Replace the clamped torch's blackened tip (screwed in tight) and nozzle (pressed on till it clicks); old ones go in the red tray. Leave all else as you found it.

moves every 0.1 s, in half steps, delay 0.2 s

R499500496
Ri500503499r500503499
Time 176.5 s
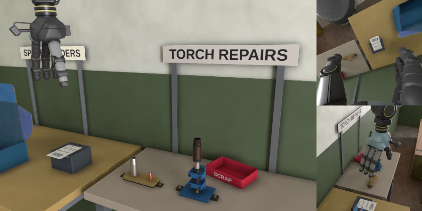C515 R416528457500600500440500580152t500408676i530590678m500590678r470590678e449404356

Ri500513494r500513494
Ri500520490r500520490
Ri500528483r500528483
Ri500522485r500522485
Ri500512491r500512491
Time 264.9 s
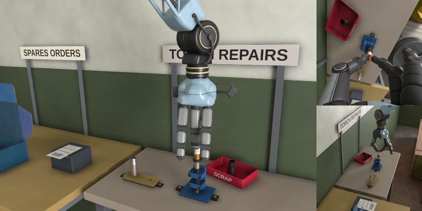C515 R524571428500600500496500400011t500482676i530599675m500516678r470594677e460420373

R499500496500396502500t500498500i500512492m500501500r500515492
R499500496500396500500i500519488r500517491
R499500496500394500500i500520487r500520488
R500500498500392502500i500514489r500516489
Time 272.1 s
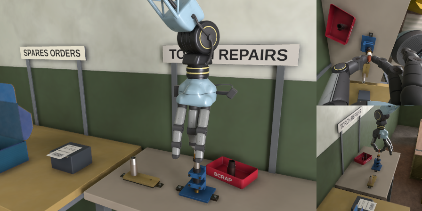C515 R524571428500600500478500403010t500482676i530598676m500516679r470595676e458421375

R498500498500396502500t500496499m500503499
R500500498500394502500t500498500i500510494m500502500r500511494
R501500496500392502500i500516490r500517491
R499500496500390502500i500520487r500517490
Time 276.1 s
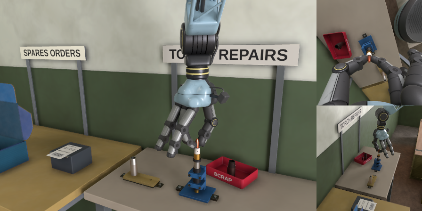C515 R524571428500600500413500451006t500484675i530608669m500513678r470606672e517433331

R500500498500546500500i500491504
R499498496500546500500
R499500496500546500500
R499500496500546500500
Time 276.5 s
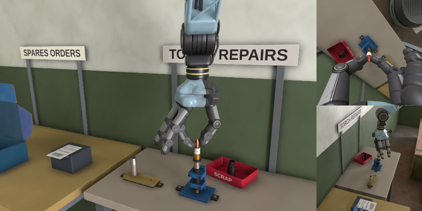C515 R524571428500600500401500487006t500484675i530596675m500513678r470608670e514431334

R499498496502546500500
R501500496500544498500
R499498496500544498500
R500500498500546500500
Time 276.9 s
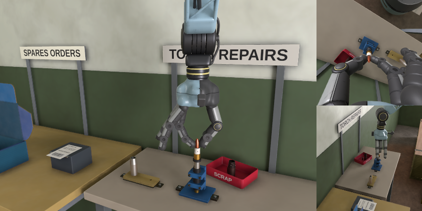C515 R524571428500600500401500516006t500484675i530595675m500513678r470608670e510428336

R499498496502546500500
R499498496500544500500
R499500496500544500500
R499500496500546500500
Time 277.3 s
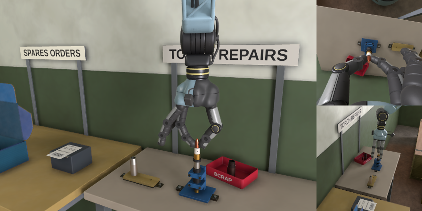C515 R524571428500600500414500551006t500483675i530595675m500513678r470608670e506425339

R499498496500546500500
R499498496500546500500
R499498496500544500500e488504527
R499500496500544500500
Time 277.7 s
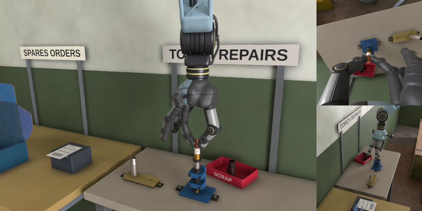C515 R524572428500600500432500573006t500483675i530595675m500513678r470608670e502423342

R499500496500546500500
R499498496500546498500
R499498496500544498500
R499498496500544500500
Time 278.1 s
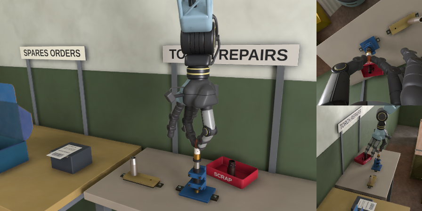C515 R524572428500600500460500592006t500483675i530595675m500513678r470608670e499422344

R499498496500546500500
R499500496500546500500
R497498497500546500500
R499498496500546500500
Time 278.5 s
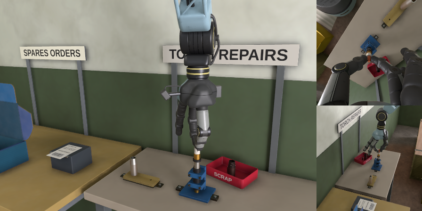C515 R524572428500600500491500600006t500484675i530595675m500513678r470608670e495420347

R497500497500544500500
R497498497500544500500
R499498496500544500500
R497498497500546500500
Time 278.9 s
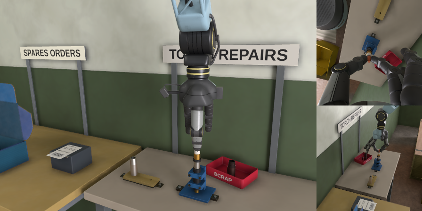C515 R524572428500600500528500596006t500484675i530595675m500513678r470608670e491419350

R497498497500546500500
R497498497500546500500
R497498497500544500500
R497498497500544500500
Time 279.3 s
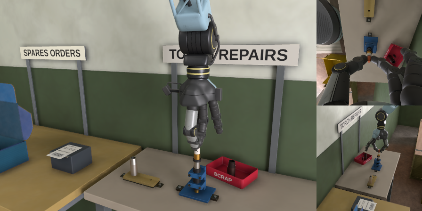C515 R524572428500600500555500584006t500484675i530595675m500513678r470608670e487418353

R497498497500546500500
R497498497500546500500
R498498498500544498500
R498498498500544498500
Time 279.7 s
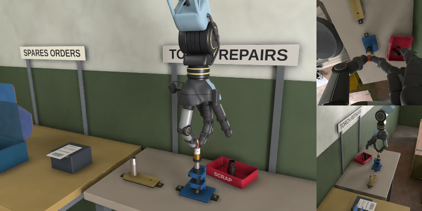C515 R524572428500600500579500561006t500484675i530595675m500513678r470608670e484418355

R498498498502546500500
R498498498502546500500
R498498498500546500500e487512525
R498498498500546500500
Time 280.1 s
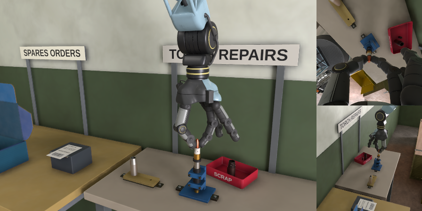C515 R524572427500600500595500532006t500484675i530595675m500513678r470608670e480417358

R499500496500544500500
R499498496500544500500
R499498496500546500500
R499500496500546500500
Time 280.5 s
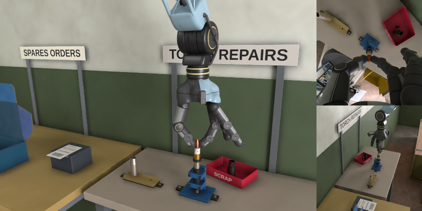C515 R524572428500600500600500497006t500484675i530595675m500513678r470608670e477417360

R499500496500484500500
hold
hold
hold
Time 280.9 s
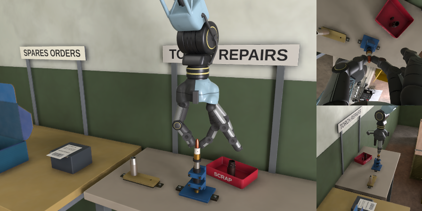C515 R524572428500600500600500493006t500484675i530595675m500513678r470608670e476417361

hold
R500500492500502500500t500511495i500501500m500481491r500501499
R498500492500506500500t500520491i500504499m500469483r500502498
Rt500526487i500502499m500460476r500501499
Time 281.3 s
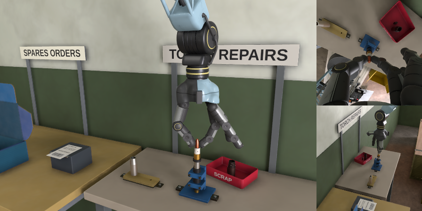C515 R524572428500600500600500494006t500484675i530596675m500513678r470608670e476417361

R498500492500504500500i500499500m500460475r500496502
R500500492500514500500t500525487i500497501m500459475r500493504
R500498492500526502500
R500498492498532502500r500494503
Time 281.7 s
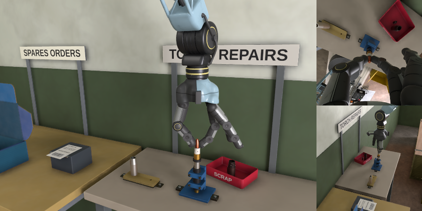C515 R524572428501600500599499488004t500485675i530596675m500513678r470605671e475417361

R500498492498532500500i500499501r500495502
R498498492500520500500
R498498492500508500500r500495502
hold
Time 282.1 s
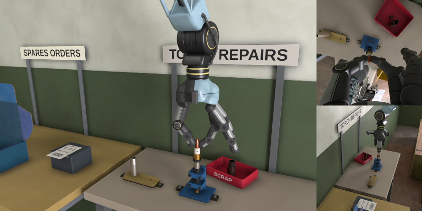C515 R524572428500600500595500470004t500485675i530595676m500513678r470599674e473417363

hold
R499500496500500500500
hold
hold
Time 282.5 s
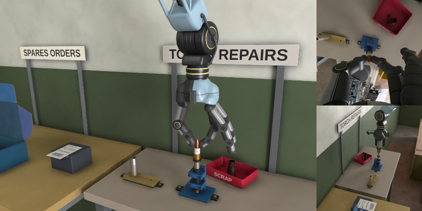C515 R524572428500600500595500469004t500485675i530595676m500513678r470595676e473418363

hold
R499500496500500500500
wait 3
Rt500524488m500461477
R499498494500504502500t500512495m500480491
R498498492500506502500t500499500m500499500
